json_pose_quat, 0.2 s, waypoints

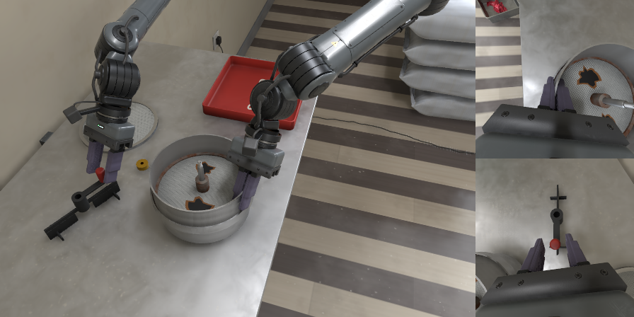R 696 -400 945, 52 -13 -84, -24 -97 0, 42. L 683 -87 954, 56 -13 -82, -21 -98 1, 8. Base. Camera 1120 71 1575, -64 -24 -73, -33 95 -2
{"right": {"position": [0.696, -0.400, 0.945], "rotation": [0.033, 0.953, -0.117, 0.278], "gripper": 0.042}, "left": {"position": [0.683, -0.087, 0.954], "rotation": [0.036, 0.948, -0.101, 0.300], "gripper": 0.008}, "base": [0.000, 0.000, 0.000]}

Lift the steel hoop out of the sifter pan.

{"left": {"position": [0.682, -0.086, 0.966], "rotation": [0.035, 0.948, -0.102, 0.300], "gripper": 0.000}}
